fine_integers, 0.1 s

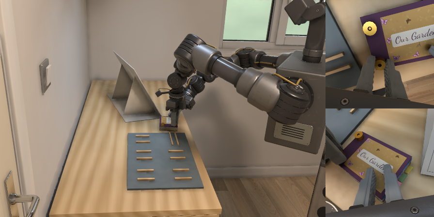R 621 -67 857, 21 77 -60, 97 -26 0, 14. L 569 8 860, 0 0 -100, 3 -100 0, 16. Base. Camera -55 1259 1483, 45 -81 -37, -87 -50 4
62139,-6703,85726,-19089,-14719,-9558,1413,56859,793,85960,-31399,-491,-12,1627,0,0,0

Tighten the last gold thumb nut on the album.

62067,-6780,84876,-19207,-14770,-9370,1414,56976,774,85896,-31377,-1265,-7,3127,1,0,0
